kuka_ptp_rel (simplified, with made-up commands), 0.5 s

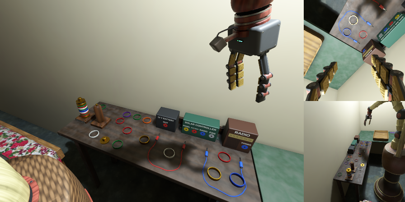R joints 22 8 23 87 -5 42 14, 645 -261 447, 29 -18 -94, 53 85 0, 76. Torso joints 329. Camera 197 -313 630, 60 60 -53, 70 -71 -1

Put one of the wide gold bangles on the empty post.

PTP_REL {A1 -0.05, A2 -0.10, A3 0.11, A4 -0.05, A5 -0.02, A6 0.04, A7 0.07}
SET_torso({t1 -40.3})
